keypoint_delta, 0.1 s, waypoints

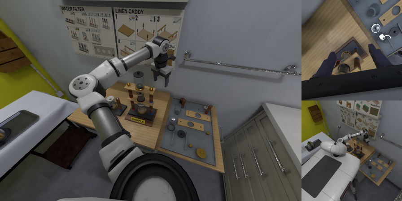R 64 389 524, 8 99 8, 71 0 -70, 77. Base. Head 4 47. Camera 672, 0 73 68, 100 0 0

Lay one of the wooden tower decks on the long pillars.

R565558470533502508464501462 B501500500 E495497
